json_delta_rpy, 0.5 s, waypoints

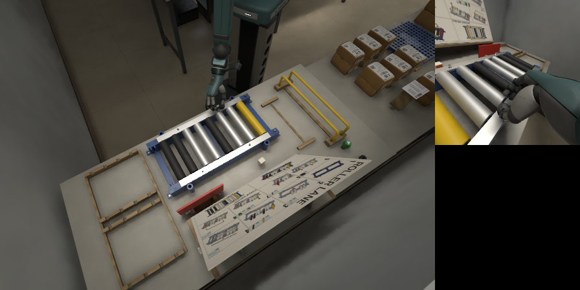R 559 234 94, 9 44 -89, 99 -14 3, 23, tips 13 35 117, 21 72 125, 3 72 122. Base. Camera 1040 592 902, -34 -28 -90, -59 81 -3

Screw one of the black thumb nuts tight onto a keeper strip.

{"arm": {"position": {"x": -7.4, "y": -3.7, "z": -13.2}, "rotation": {"roll": -1.0, "pitch": 1.1, "yaw": 0.3}, "grip": 0.64, "thumb": {"thumb_x": -7.0, "thumb_y": -39.6, "thumb_z": 5.0}, "index": {"index_x": 0.0, "index_y": 0.1, "index_z": 0.0}, "middle": {"middle_x": 0.3, "middle_y": 0.2, "middle_z": -0.1}}, "base": {"forward": 0.2, "left": 0.0, "turn_left": -0.2}}
